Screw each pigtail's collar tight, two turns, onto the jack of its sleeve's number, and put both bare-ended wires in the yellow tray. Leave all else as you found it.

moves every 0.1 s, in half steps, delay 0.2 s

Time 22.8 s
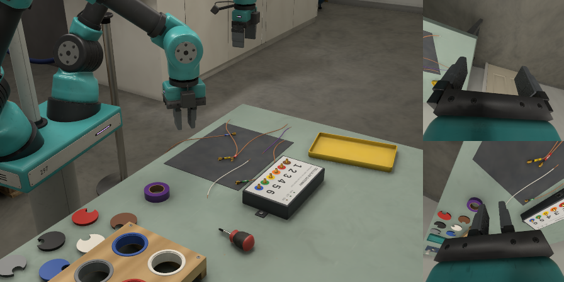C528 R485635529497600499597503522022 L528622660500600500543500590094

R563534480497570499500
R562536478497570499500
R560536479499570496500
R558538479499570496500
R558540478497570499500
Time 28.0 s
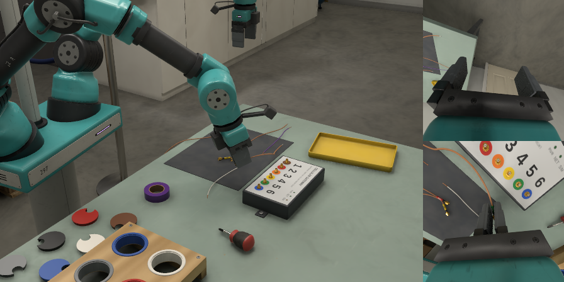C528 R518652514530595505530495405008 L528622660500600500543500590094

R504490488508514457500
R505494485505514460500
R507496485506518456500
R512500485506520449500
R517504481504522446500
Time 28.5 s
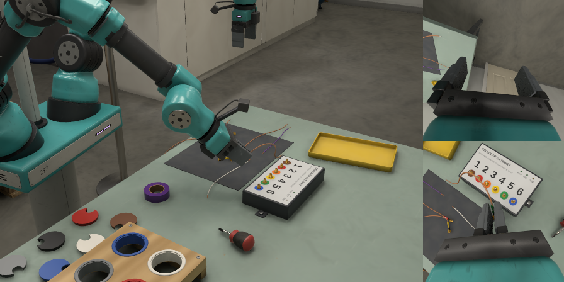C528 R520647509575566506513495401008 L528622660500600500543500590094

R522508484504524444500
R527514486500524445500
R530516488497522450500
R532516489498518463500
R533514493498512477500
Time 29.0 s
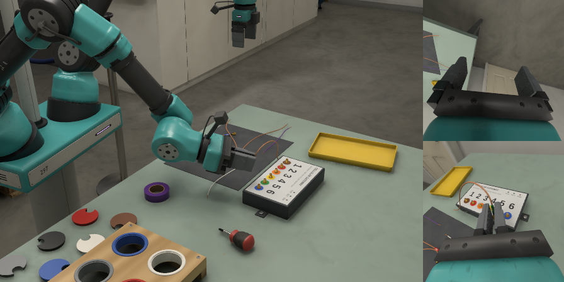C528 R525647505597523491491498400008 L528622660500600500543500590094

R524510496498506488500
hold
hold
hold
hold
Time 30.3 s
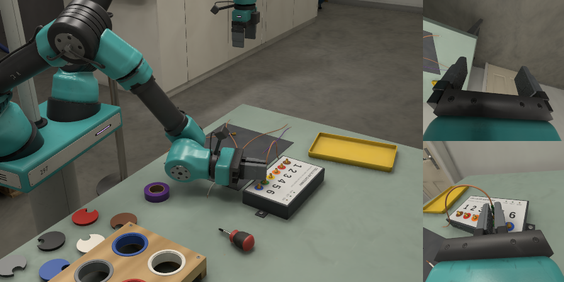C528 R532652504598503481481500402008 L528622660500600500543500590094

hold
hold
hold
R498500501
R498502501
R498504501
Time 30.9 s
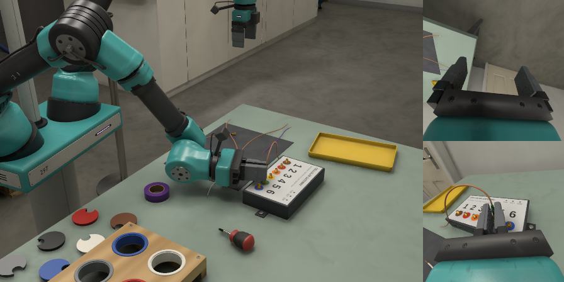C528 R532652504598503481481500402008 L528622660500600500543500590094

R500504500
R502504499
hold
hold
R501500502
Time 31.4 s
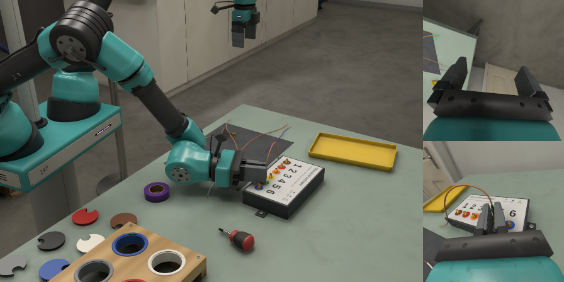C528 R532653504598503481481500402008 L528622660500600500543500590094

R499500503
R496500501
R496500499
R497502499
hold
R498502501
R498502501
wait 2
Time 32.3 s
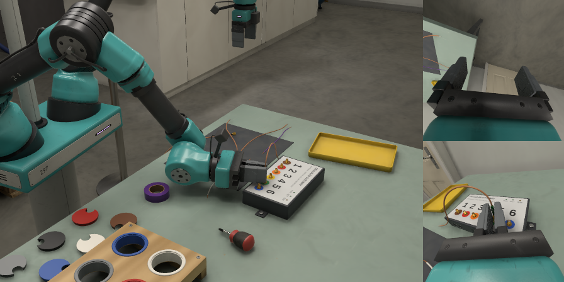C528 R532653504598503481481500402008 L528622660500600500543500590094

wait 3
R499502498501524504500
R499500498502550506500
R499500498504562505500
R499500498506560504510 L500500500
R498500501505542502505
R501500502503518501500 L500500500
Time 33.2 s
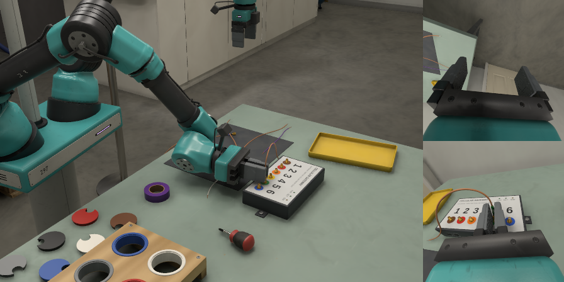C528 R532653503587506452452499412008 L528622660500600500543500590094

R504500499503486503500
R506502498505458507500 L500500500
R504500499504446505500
R503500503501444502500
R501500504500448500500
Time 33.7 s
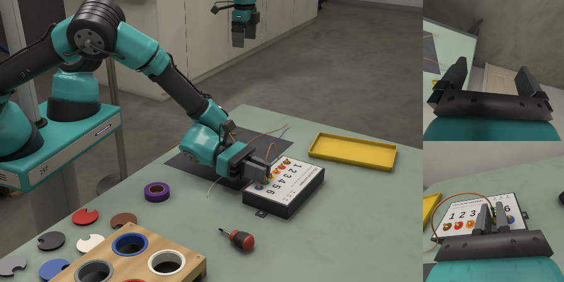C528 R533653503584511448447500415013 L528622660500600500543500590094

R499500503500452500487
R499500503500466500500
R498500501500482500500 L500500500
R499500498500512500500
R499500498500540500500
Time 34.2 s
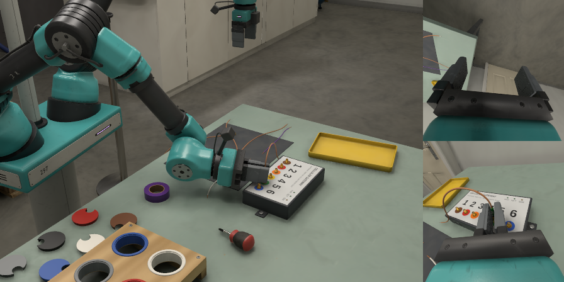C528 R533654504599512488488500401008 L528622660500600500543500590094

R499500498500554500500
R497500497502558499500 L500500500
R497500497502562499500
R497500497502568499500
R495500498502574499500
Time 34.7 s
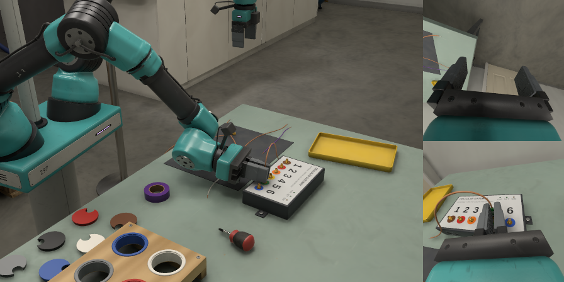C528 R533654503589512456455499411007 L528622660500600500543500590094

R493500498502576499510
R494502500502554499506
hold
R503498501499476498500
R505498502499438498500 L500500500
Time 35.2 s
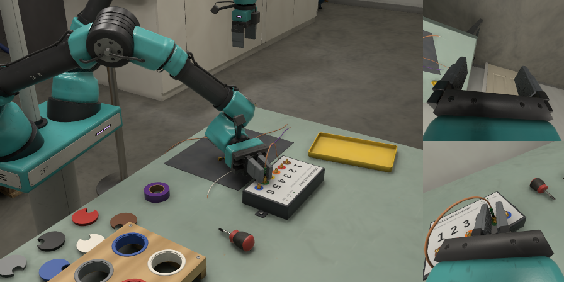C528 R532654502545512412411500454017 L528622660500600500543500590094

R505498502500426500500
R503500503500426500500
R501500504500430500500
R501500504500436500500
R501500504500440500500
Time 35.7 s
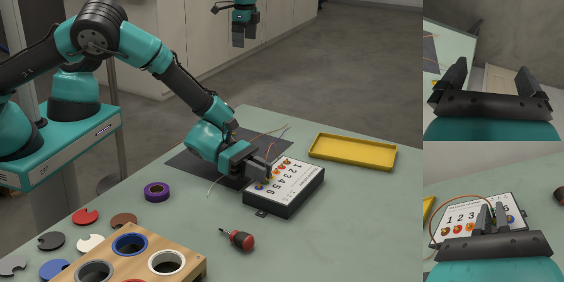C528 R533653503581512442442500419013 L528622660500600500543500590094

R501502504500444500487
R499502504500460500500
R499500503500480500500
R498500501500512500500
R499500498500540500500
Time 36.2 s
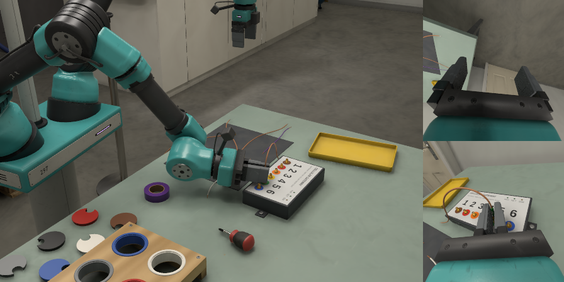C528 R533654504599512488488500401008 L528622660500600500543500590094

R499500496500554500500
R497500497502558499500 L500500500
R497500497502562499500
R495500498502568499500
R495500498502576499500
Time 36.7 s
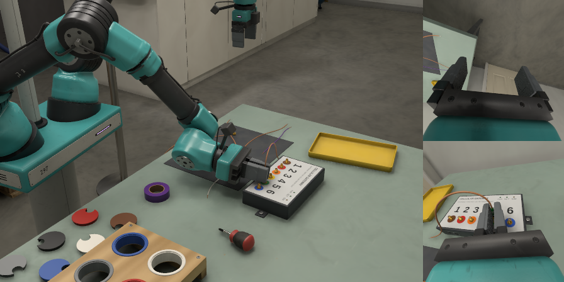C528 R533654503589512456456500410007 L528622660500600500543500590094

R493500498500580500500
R494502500500558500500
R494502502502526499500
hold
hold
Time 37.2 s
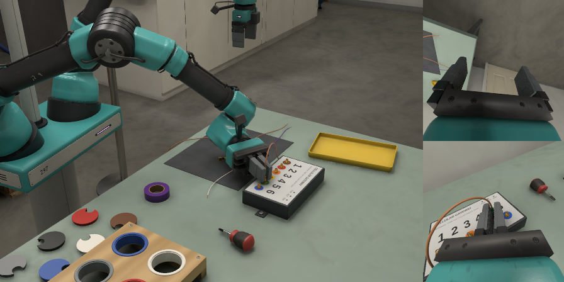C528 R532653502545512411411500455007 L529622660500600500543500590094

R499500503500466500510 L500500500
R501500502498432501506
R503500503500422500500
R504502505501426502500 L500500500
R501500504501432502500
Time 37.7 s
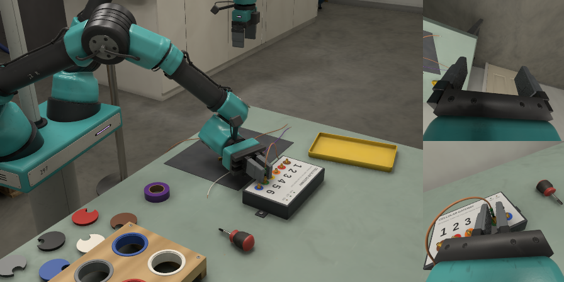C528 R532653502563511423423500437013 L528622660500600500543500590094

R501500504500436500500
R501500504500440500500 L500500500
R499502504500446500487
R499502504500464500500
hold
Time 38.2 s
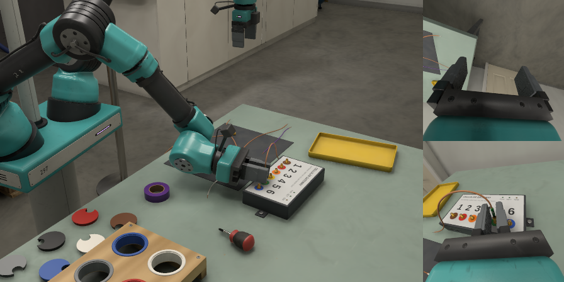C528 R533654503596512474474500403013 L528622660500600500543500590094

R500500500500514500500
R499500498500540500500
R499500496500554500500
R499500496502560499500 L500500500
R497500497502564499500
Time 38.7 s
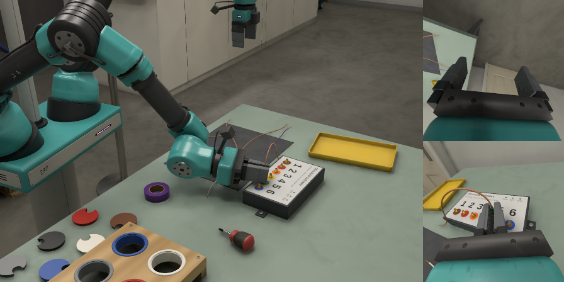C528 R533654504596512475475500403007 L528622660500600500543500590094

R497500497502568499500
R495500498501574497500
R493502498501576497510
R494502500502552499506
hold
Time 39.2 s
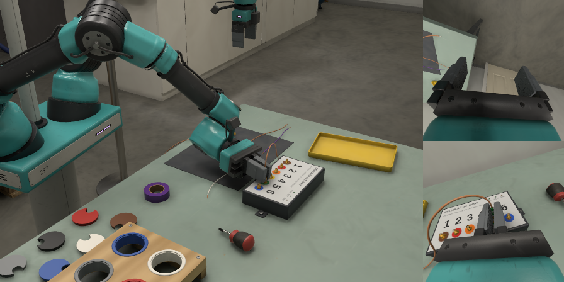C528 R532654502563512423423500436007 L529622660500600500543500590094

R504498501500472500500
R506500500500434500500 L500500500
R503498501500424500500
R501500504500426500500
R504500505500434500500
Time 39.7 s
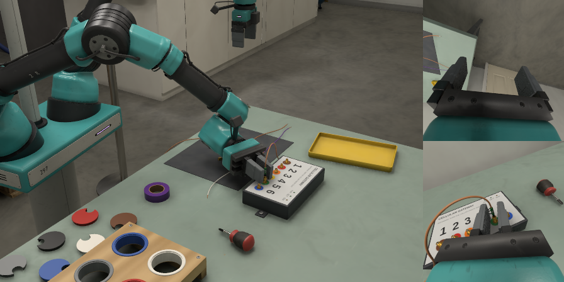C528 R532654502563512423423500436017 L528622660500600500543500590094

R501500504500438500500 L500500500
R501500504500440500500
R499500503500444500487
R499502504500462500500 L500500500
R499500503
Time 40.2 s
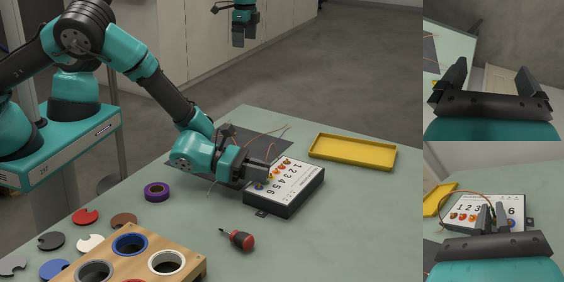C528 R533654503596512473473500404013 L528622660500600500543500590094

R500500500500514500500
R499500498500540500500
R499500496500556500500
R499500496502560499500 L500500500
R499500496501564497500
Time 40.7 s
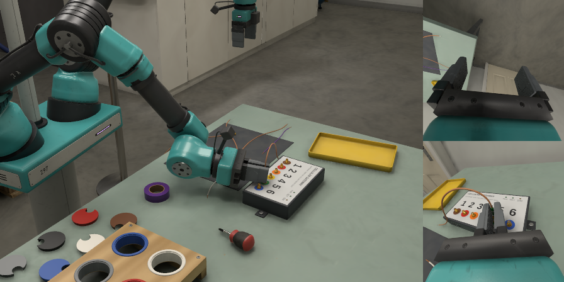C528 R533654504596512476476500403007 L528622660500600500543500590094

R497500497501568497500
R497500497502576499500
R495500498502574499510
R496502499500550500506
hold
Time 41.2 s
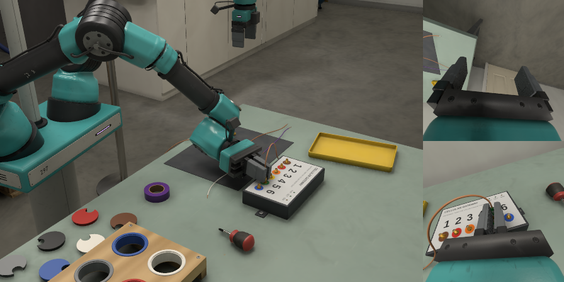C528 R532654502563512423423500437007 L528622660500600500543500590094

R503498501499474498500 L500500500
R504498501499436498500
R503498501500422500500
R504502505501426502500
R504502505502432499500
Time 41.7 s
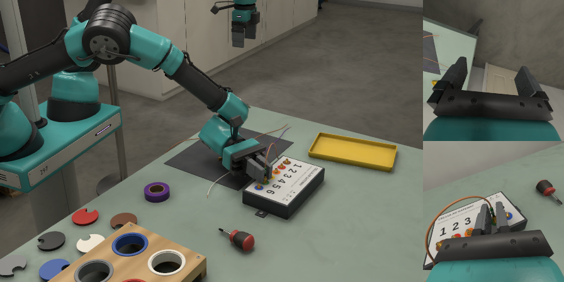C528 R532653502563511423422500437013 L528622660500600500543500590094

R501500504502436499500
R499500503500438500500 L500500500
R499500504500440500500
R499502503500460500500
R499500503500484500500
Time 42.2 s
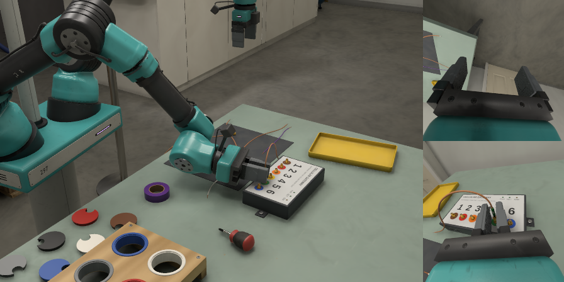C528 R533654503594512469469500405013 L528622660500600500543500590094

hold
hold
R501500497500522500487
R501500496500546500500
R499500498500556500500
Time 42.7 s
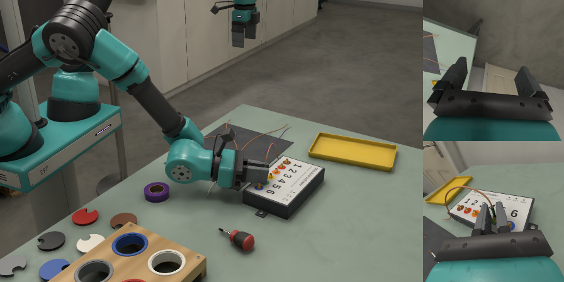C528 R533654504599512491491500400013 L528622660500600500543500590094

R499500496500560500500
R497500497500564500500
R497500497502570499500 L500500500
R495500498502574499500
R495500498502576499510
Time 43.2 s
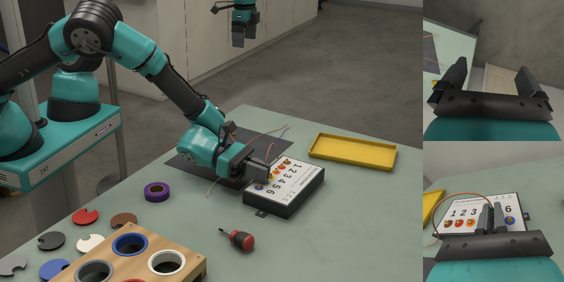C528 R533654503585512449449499414007 L528622660500600500543500590094

R494502500502552499506
hold
R502498499499472498500 L500500500
R506498500497436499500
R504498501500424500500
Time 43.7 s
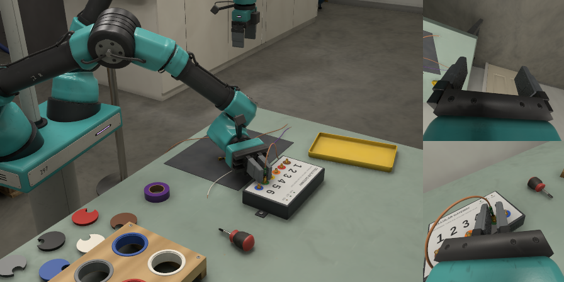C528 R531654502545512411411500455013 L528622660500600500543500590094

R504500505500426500500
R501500504500432500500
R501502504500436500500
R501500504500440500500 L500500500
R499500504500446500487
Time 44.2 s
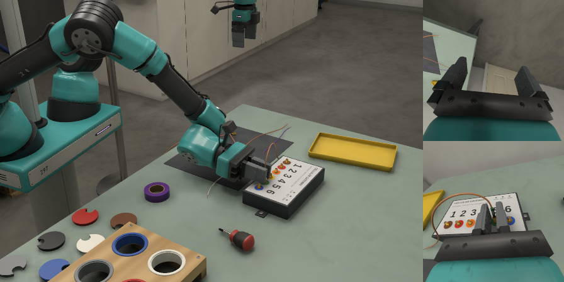C528 R533654503588512453453500412013 L528622660500600500543500590094

R499500503500462500500
hold
R499500498500514500500
R499500498500542500500
R499500496500556500500
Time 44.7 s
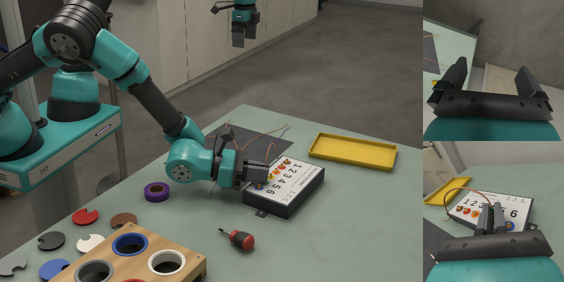C528 R533654504599512490490500401007 L528622660500600500543500590094

R497500497500560500500 L500500500
R497500497502564499500
R497500497502568499500
R495500498502574499500
R493502498502576499510
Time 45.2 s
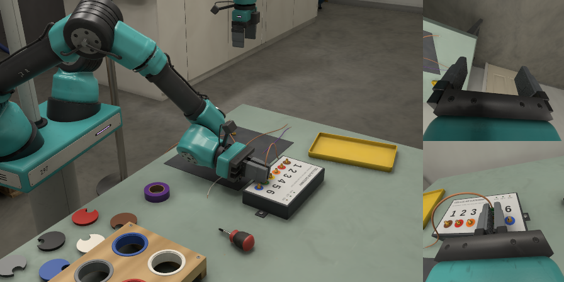C528 R533654503582512443443499418007 L528622660500600500543500590094

R494502500502550499506
hold
R502498499499472498500 L500500500
R506500500499436498500
R504498501500424500500
